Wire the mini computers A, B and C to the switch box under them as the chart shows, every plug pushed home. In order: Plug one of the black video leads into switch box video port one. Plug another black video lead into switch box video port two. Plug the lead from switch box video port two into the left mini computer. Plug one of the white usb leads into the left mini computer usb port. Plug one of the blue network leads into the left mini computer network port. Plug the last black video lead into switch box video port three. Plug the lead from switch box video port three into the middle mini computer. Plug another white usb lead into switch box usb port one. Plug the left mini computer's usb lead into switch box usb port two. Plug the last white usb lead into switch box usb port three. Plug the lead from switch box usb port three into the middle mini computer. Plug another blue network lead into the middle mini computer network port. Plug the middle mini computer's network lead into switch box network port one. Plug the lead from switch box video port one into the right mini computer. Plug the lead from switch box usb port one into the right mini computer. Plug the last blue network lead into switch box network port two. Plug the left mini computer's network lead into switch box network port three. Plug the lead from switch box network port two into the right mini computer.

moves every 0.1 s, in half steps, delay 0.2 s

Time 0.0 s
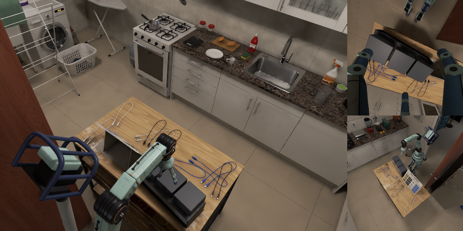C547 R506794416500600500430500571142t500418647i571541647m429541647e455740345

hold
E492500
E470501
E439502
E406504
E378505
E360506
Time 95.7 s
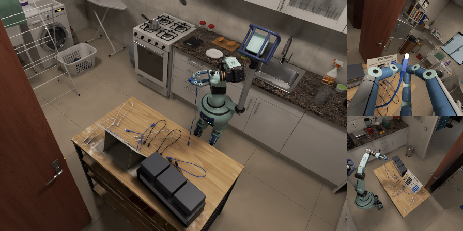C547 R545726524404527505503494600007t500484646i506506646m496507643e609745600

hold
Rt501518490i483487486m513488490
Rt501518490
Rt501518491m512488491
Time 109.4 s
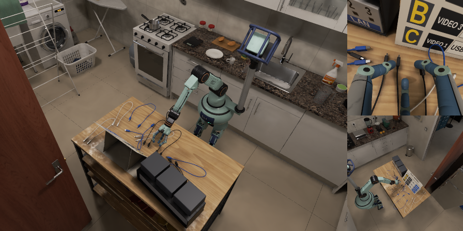C547 R497881530455574449439516577046t500469646i527516647m473515647e566765595

R560500412492496499500
R560502412492496499500
R558504413493498501500
R558502413493498501500
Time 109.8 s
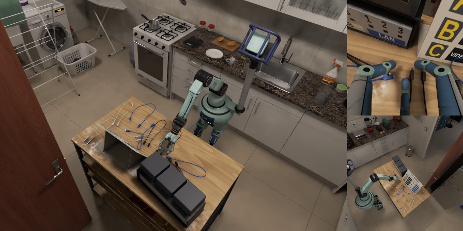C547 R511881508458571443437522575046t500469646i527516647m473515647e571768587

R558502413493498501500
R560502412493500501500
R560504412492500499500
R558502413492500499500
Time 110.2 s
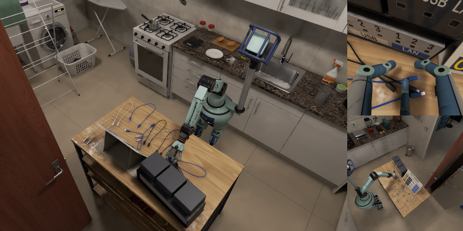C547 R523881489457567440436525573046t500469646i527516647m473515647e577772578

R558502413493502498500
R557502412493502498500
R559502411493502498500
R559504411492502496500
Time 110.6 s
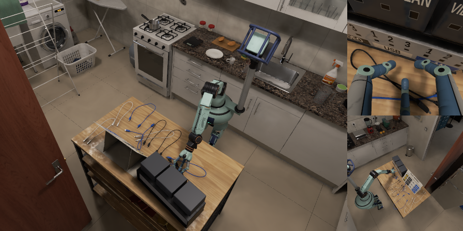C547 R535882473457565437437529573046t500469646i527516647m473515647e584778569

R558504413491502495500
R554506417492502494500
R549506424492500494500
R537512441
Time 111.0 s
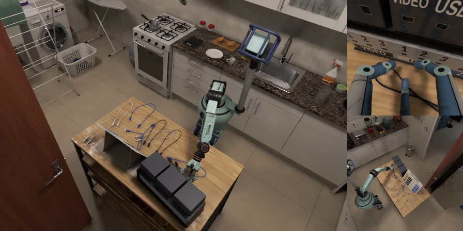C547 R549883452458563435440535572046t500469646i527516647m473515647e590788560

R522518464496498498500
R510526481
R502534493497500500500
R499532498
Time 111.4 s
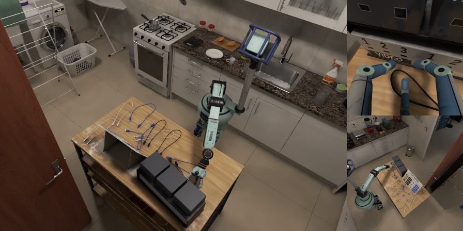C547 R556887441460562433441538571046t500469646i527516647m473515647e594798554

R500522500
R509512495
R520510484
R537508472m494501502
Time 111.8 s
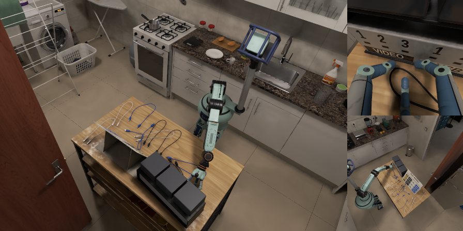C547 R556892441460562432441539570043t500469646i527516647m477514646e594802553

R552506463m492501502
R564506458m490502502
R566506461m489501502
R567506474m488502502
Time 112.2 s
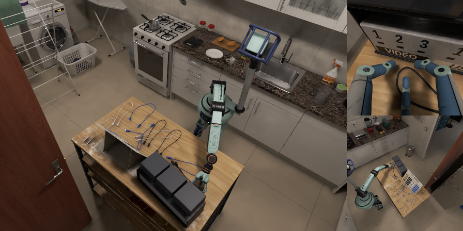C547 R565892435460562433441539571042t500469646i527516647m479515646e598806551

R569506490m487502502
R573508507m487502502
R570508523m486502502
R566508534m485503502
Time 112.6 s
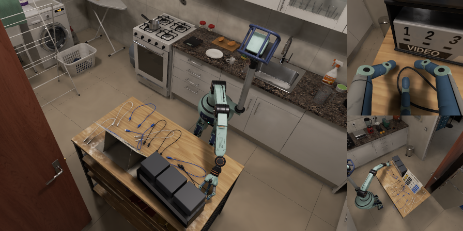C547 R579892432460562433441539571043t500469646i527516647m478514646e606809549

R561510543
R555510548m485506502
R555510551m485507502
R553510552m484508502
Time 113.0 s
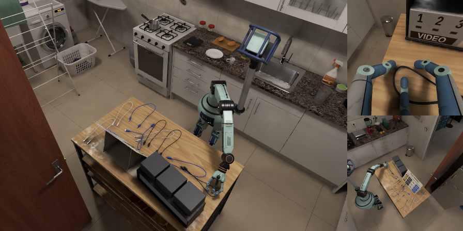C547 R592892439460561432440539570043t500469646i527516647m476512646e613801550

R553512555m484509503
R551512556m483510503
R552512558
R552512558m482510502
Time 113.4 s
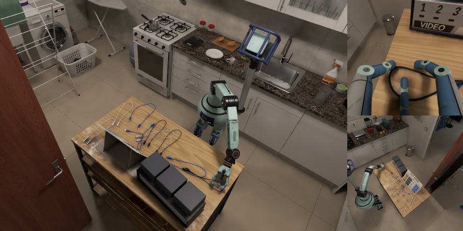C547 R603892450460561432440539570043t500469646i527516647m476512646e618793553

R550512558m482510502
R548512559m481511502
R548514559m481511502
R535514543m480511502
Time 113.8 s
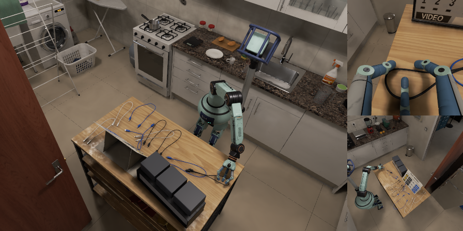C547 R613892462460561431440540570044t500469646i527516647m476513646e624786557

R516514520503500500500m479511502
Rm478512502
hold
Rm477512501
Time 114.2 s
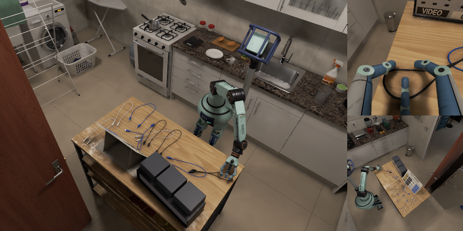C547 R619892469460561432440539570043t500469646i527516647m477514646e627782559

R515512521m477513501
R534512545m476513501
R545514559m475513502
R548514562m475513501
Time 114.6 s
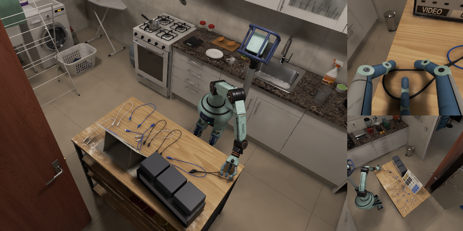C547 R621892471460562432440539570044t500469646i527516647m476514646e628782560

R545514559
R544516554
R536516548m474513502
R529514538
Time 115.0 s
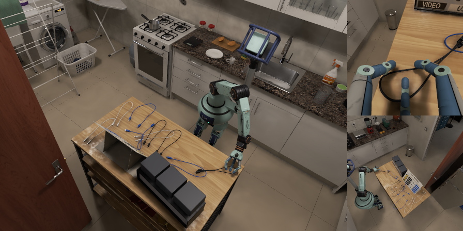C547 R630891483461561432440539570044t500469646i527516647m476514646e634778564

R516506523m473514502
R504492507m473514502
R500470500m474513501
R500448500m481510500
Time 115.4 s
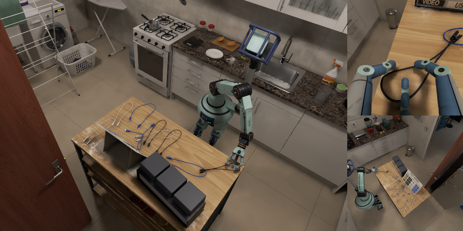C547 R634890489460562432440539570047t500469646i527516647m471516647e638775566

R500452500m491505499
Rm514493499
Rm521489499
Rm519490499
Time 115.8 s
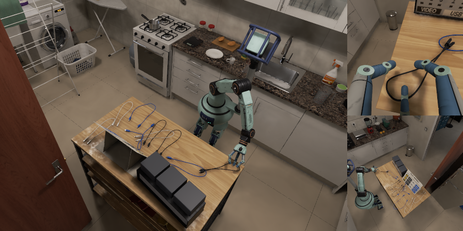C547 R634882489460562432440539570063t500469646i527516647m451527648e636770571

hold
R496496501500502500500
R486482499498504501500
R472472494500508503500
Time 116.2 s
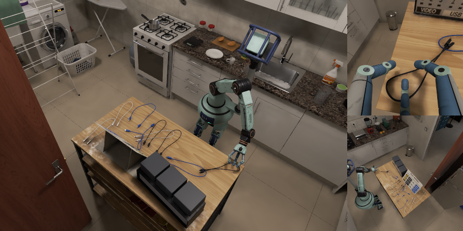C547 R634882489460562432440539570047t500469646i527516647m471516647e636769571

R450474492504516507500
R431482489507524512500
R427492487513526513500
R426498485514526511500
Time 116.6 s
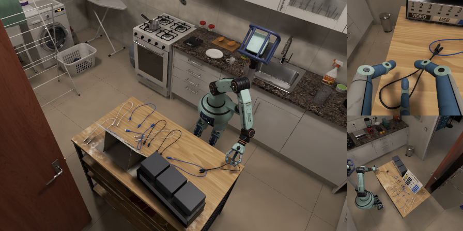C547 R626877487452561437445535576047t500469646i527516647m472516647e633767572

R429504486515526509500
R430506487518528506500
R430510487518528503500
R429512486517526499500
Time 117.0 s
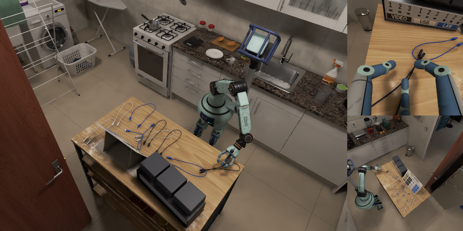C547 R609877485436563455460522589047t500469646i527516647m472516647e629771568

R429518486517526496500
R430522487518524493500
R436528488515520493500
R443532490512518493500
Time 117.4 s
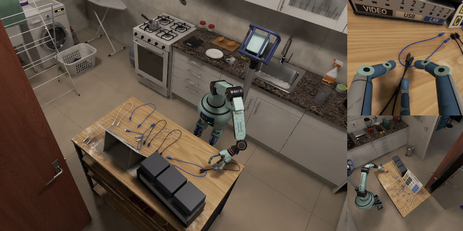C547 R594880483431569478479510597047t500469646i527516647m472516647e624779561

R461532493509512495500
R476528496506506498500
R492516499
hold
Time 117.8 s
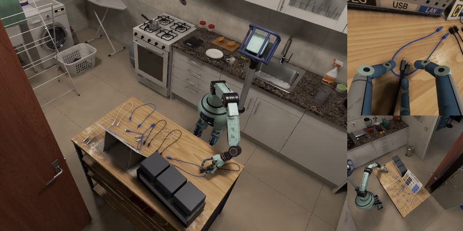C547 R583887481432573493491501600047t500469646i527516647m472516647e618788556

hold
hold
R496494498499494498500
R490486498497484497500
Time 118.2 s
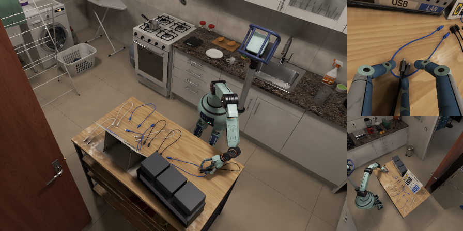C547 R583888482432573493491501600047t500469646i527516647m472516647e617790555

R486484499496476495500
R486488499496470495500
R486492499496466493500
R486492499497466490500
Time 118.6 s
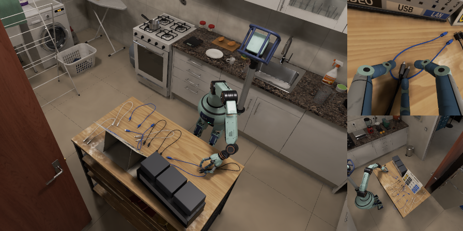C547 R581886481436575483478503597047t500469646i527516647m472516647e615784558

R486492499497466490500
R483494498495466491500
R483496498497466490500
R483496498496466488500
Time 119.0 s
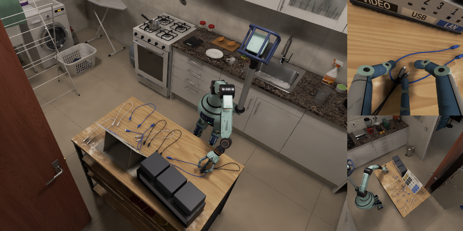C547 R578884480447578466454508589047t500469646i527516647m472516647e610776563

R483494498496466488500
R483496498497466487500
R482498497494466487500
R482498497493468488500
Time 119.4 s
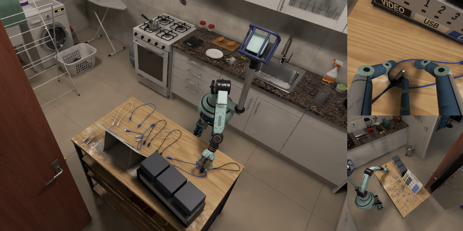C547 R575884479465580452434515574047t500469646i527516647m472516647e603771568

R483498498494472489500
R486504501495474491500
R486504499494474492500
R483504495489476493500
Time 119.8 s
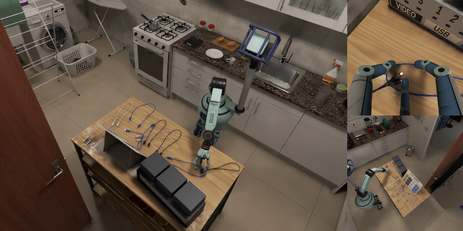C547 R572883478483580443421524557047t500469646i527516647m472516647e596769572

R483508495488478495500
R487516497492486496500
R493526498497492497500
R497534500
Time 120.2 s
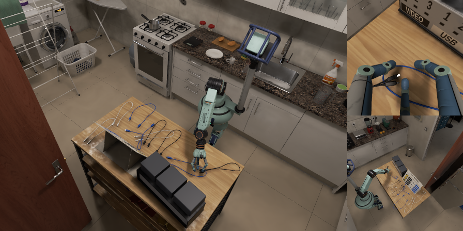C547 R569885477497577436414531541047t500469646i527516647m472516647e589771572

R499534498
R499526498
R503516500
R511508507
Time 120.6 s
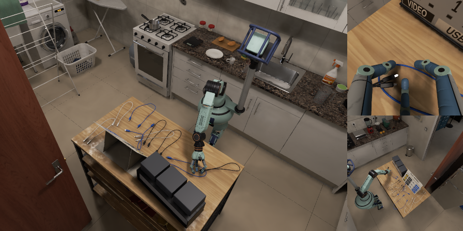C547 R569892477500577436413532538047t500469646i527516647m472516647e587776569

R518504509
R522500508
R522500508
R518500506
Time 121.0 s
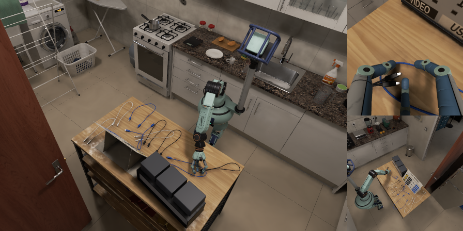C547 R571893478500577436413532539045t500469646i527516647m474515646e587776569

R515502506
R515502506
R512500508m497501500
R506500513498502501500
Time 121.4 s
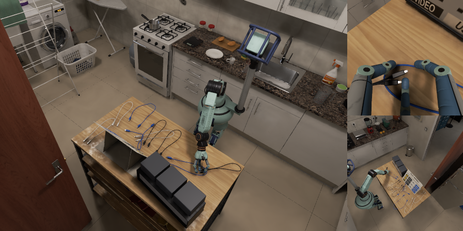C547 R575894480500577436413532539045t500469646i527516647m475515646e589775569

R501500517
R499500521500500500500m497500501
R498502523
R498502520m497501501
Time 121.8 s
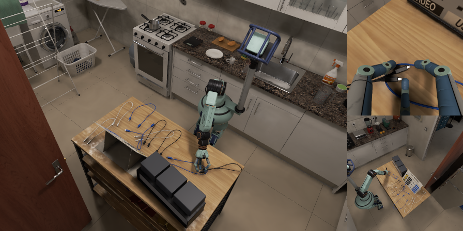C547 R576893483499577436413532539046t500469646i527516647m474515646e590773570

R500500516
R499500508
R500496503m497502501
R501484494
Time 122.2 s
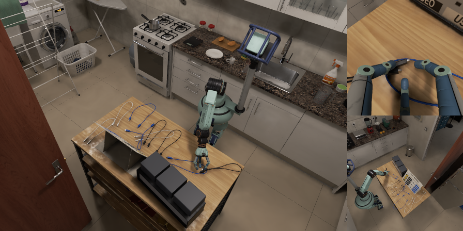C547 R576893487499577436413532539046t500469646i527516647m473515646e589772572

R501466492m499502501
R502446496m502500500
R502446499
R502470499m502499499
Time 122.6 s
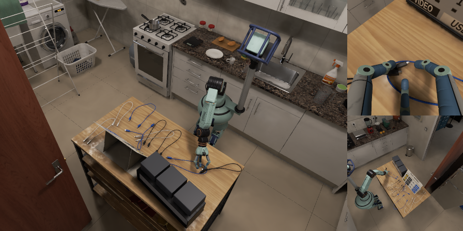C547 R576888486499577436413532539048t500469646i527516647m471517647e590769573

R500492500
R500500500
hold
R502498499503502500500
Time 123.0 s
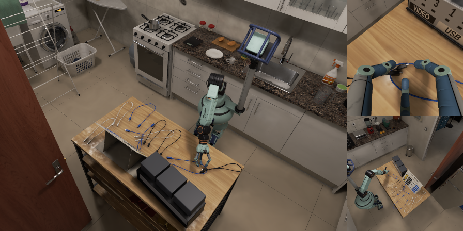C547 R576882486499577436413532539046t500469646i527516647m473516647e592765577

R506498498506508501500
R512496496510514502500
R517500496514520501500
R519502498517526502500
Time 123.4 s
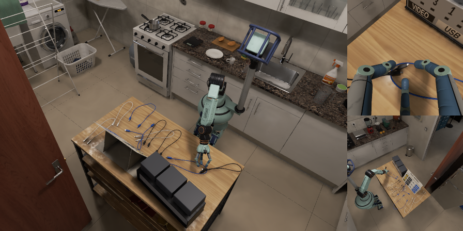C547 R577882486496579438415530543046t500469646i527516647m473515646e592765577

R517504496517530505500
R516504495515530509500
R515504493513532510500
R513504494510532510500
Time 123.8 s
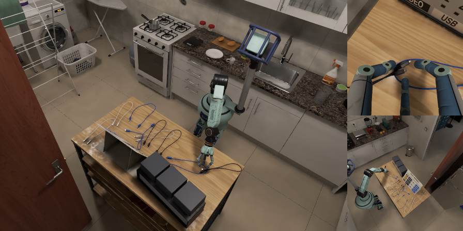C547 R580883485483585450425522562046t500469646i527516647m473515646e598765575

R515506496509532511500
R516508497509532511500
R517506496507532512500
R516508495506532513500
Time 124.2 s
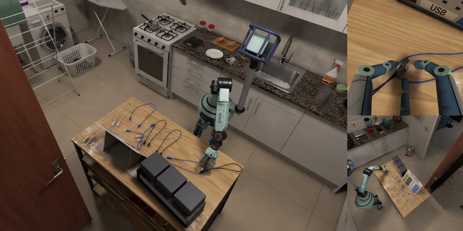C547 R583884485466586463441511580046t500469646i527516647m473515646e605768571

R515508496503532513500
R515508496501532514500
R515510496500530516500
R515512496498530517500
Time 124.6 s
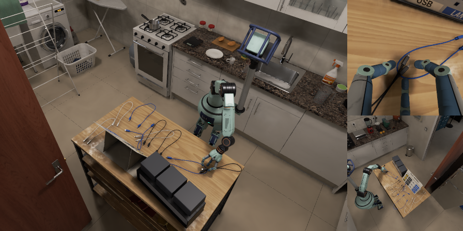C547 R586885484450583476461503592046t500469646i527516647m473515646e611774565

R513510497497528515500
R512510498499522514500
R509512498499516511500
R509512498498512507500
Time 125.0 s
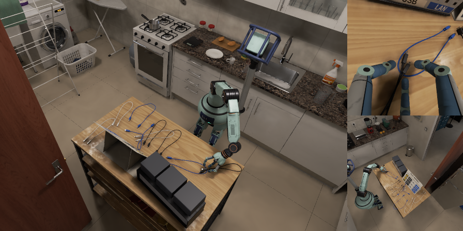C547 R588887484437576487481501598046t500469646i527516647m473515646e618782559

hold
R500502500
hold
hold
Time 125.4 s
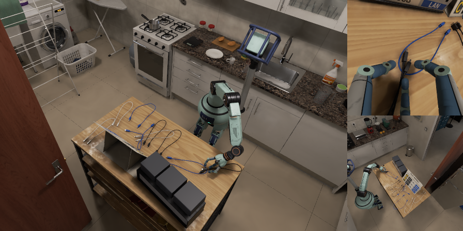C547 R589888484433573491488501599046t500469646i527516647m473515646e620787556

R496492498500494497500
R490486498501486494500
R486484499501478489500
R484488500501472486500
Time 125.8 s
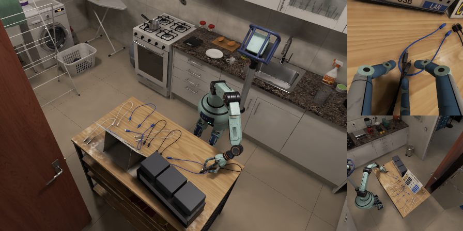C547 R589887483434574489485502599046t500469646i527516647m473515646e620786557

R484490500500468484500
R486492499499468486500
R486492499497466487500
R483494498497466487500
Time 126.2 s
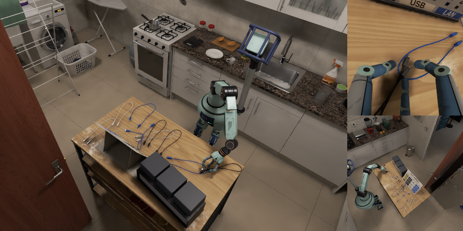C547 R586885483446581476465503593046t500469646i527516647m473515646e615778562

R483494498497468487500
R483494498496468488500
R483496498493468488500
R483498498491468489500
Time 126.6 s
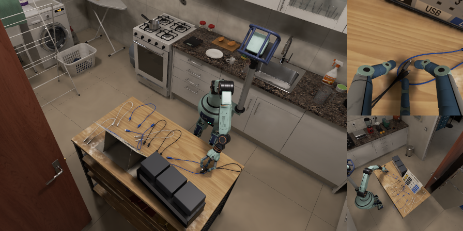C547 R583884482461584463443510582046t500469646i527516647m473515646e608771567

R482498500490468490500
R482498500490468490500
R483500498488470492500
R484502500489472493500
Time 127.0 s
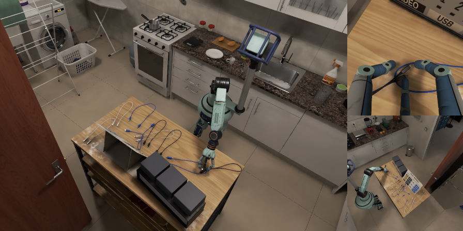C547 R580884481478584450427520565046t500469646i527516647m473515646e601768571

R484504500486474496500
R482506497483476495500
R485514497487482497500
R490522498493490498500
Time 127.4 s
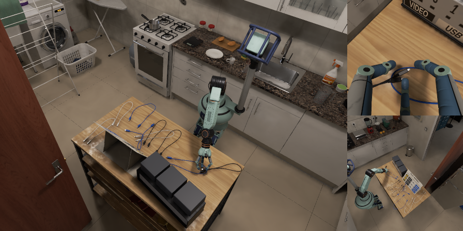C547 R577884480494580440416529546046t500469646i527516647m473515646e595768573

R496530498
R497536500500498500500
R498532501
R500522500
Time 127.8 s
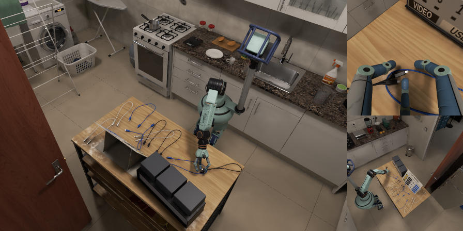C547 R575889480499577436414532539046t500469646i527516647m473515646e590771571

R506512501
R511504501
R509500511
R503500523
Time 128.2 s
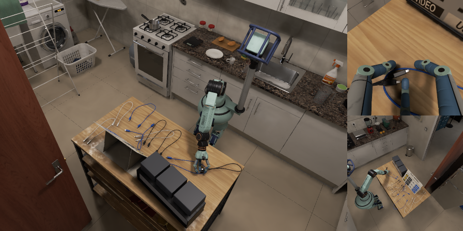C547 R576893480499577436413532539045t500469646i527516647m475515646e589775569

R497500531m498500501
R495500532
R491500518
R484502500
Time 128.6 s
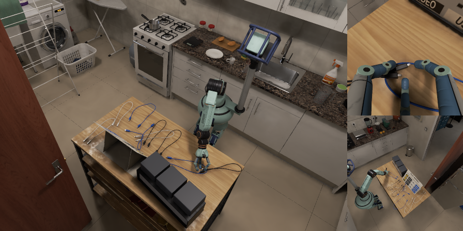C547 R576893485499577436413532539045t500469646i527516647m474515646e590773571

R480502491m499501500
R477502488
R479500486
R480500488m498503501
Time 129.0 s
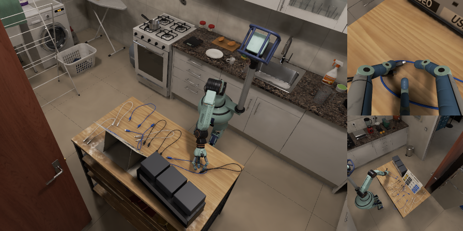C547 R573893485500577436413532539045t500469646i527516647m474514646e588772571

R483500485
R485500479
R487502475
R488502473
